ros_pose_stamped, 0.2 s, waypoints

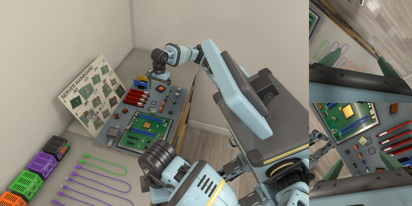R 386 -452 153, 4 12 -99, 75 -66 -6, 110. L 526 199 299, 0 0 -100, 0 100 0, 110. Base. Camera 585 462 947, -14 -71 -69, -98 18 0
right_pose: {position: {x: 0.3860, y: -0.4523, z: 0.1529}, orientation: {x: -0.910, y: -0.410, z: -0.042, w: 0.049}}
right_gripper: {position: 0.1100}
left_pose: {position: {x: 0.5257, y: 0.1994, z: 0.2994}, orientation: {x: 0.000, y: -1.000, z: 0.000, w: 0.000}}
left_gripper: {position: 0.1100}
base: {forward: 0.0000, left: 0.0000, turn_left: 0.000}

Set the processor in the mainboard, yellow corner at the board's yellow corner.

right_pose: {position: {x: 0.3939, y: -0.4434, z: 0.1459}, orientation: {x: -0.923, y: -0.382, z: -0.031, w: 0.046}}
left_pose: {position: {x: 0.5255, y: 0.1995, z: 0.2997}, orientation: {x: 0.000, y: -1.000, z: 0.000, w: 0.000}}
base: {forward: -0.0001, left: -0.0001, turn_left: 0.000}
